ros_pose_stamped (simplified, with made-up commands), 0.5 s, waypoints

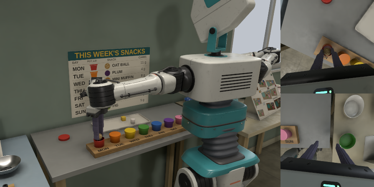R 361 -280 127, 0 0 -100, 0 -100 0, 75. L 285 483 78, 0 0 -100, 71 -71 0, 31. Base. Camera -777 772 633, 86 -41 -30, -43 -90 2
right_pose: {position: {x: 0.3609, y: -0.2798, z: 0.1272}, orientation: {x: 1.000, y: 0.002, z: 0.000, w: 0.000}}
right_gripper: {position: 0.0750}
left_pose: {position: {x: 0.2855, y: 0.4829, z: 0.0784}, orientation: {x: 0.924, y: 0.383, z: 0.000, w: 0.000}}
left_gripper: {position: 0.0313}
base: {forward: 0.0000, left: 0.0000, turn_left: 0.000}

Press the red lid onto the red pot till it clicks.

right_pose: {position: {x: 0.3606, y: -0.2795, z: 0.1271}, orientation: {x: 1.000, y: 0.002, z: -0.002, w: -0.001}}
left_pose: {position: {x: 0.2855, y: 0.4829, z: 0.0744}, orientation: {x: 0.923, y: 0.384, z: -0.003, w: 0.002}}
left_gripper: {position: 0.0443}
